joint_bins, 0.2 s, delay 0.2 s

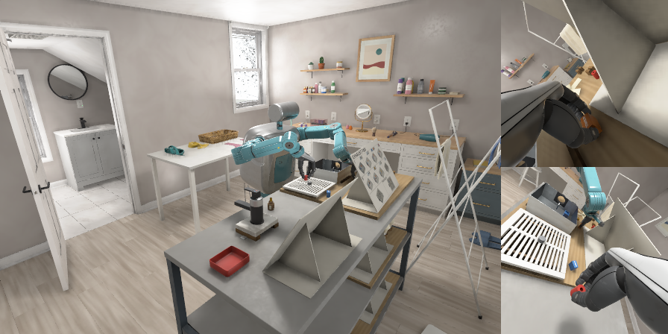R joints 118 64 -84 85 120 -81 -42, 536 -325 171, 0 0 -100, 40 92 0, 10, tips 16 31 124, 21 57 126, 4 55 126. L joints 116 4 -112 71 75 -106 132, 614 130 47, 6 14 -99, -34 -93 -15, 24, tips 16 -26 124, 20 -66 125, 3 -66 125. Torso joints 196. Base. Camera 1250 -1461 665, -66 68 -32, 73 69 -4

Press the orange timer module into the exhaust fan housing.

128 128 128 128 128 128 128 0 128 128 128 128 128 128 128 128 128 133 129 132 127 130 124 123 26 128 128 128 128 128 128 128 128 128 128 128 128 128
